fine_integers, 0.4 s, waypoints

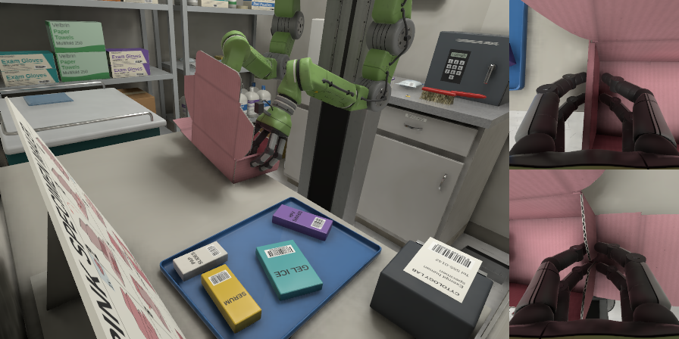R 473 -64 943, 37 5 -93, 1 -100 -5, 3, tips 19 -11 147, 18 8 145, -18 9 146, -18 -9 147. L 492 164 928, 56 0 -83, 0 -100 0, 18, tips 18 17 146, 18 -16 146, -18 -16 147, -18 16 147. Base. Camera 968 709 1279, -59 -67 -46, -77 64 5
47319,-6378,94325,-30344,46,-5811,258,1891,-1053,14663,1842,805,14527,-1842,946,14614,-1842,-902,14675,49161,16433,92782,30056,-73,9108,1764,1844,1746,14633,1842,-1618,14640,-1842,-1611,14653,-1842,1617,14676,0,0,0

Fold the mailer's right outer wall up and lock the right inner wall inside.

44059,-11100,96895,-29551,335,-3298,4155,1890,-3147,14665,1842,3139,14644,-1842,3182,14606,-1842,-3150,14668,49643,16212,92820,30211,-103,8771,5995,1844,3800,14639,1842,-3810,14645,-1842,-3800,14662,-1842,3759,14630,22,13,0
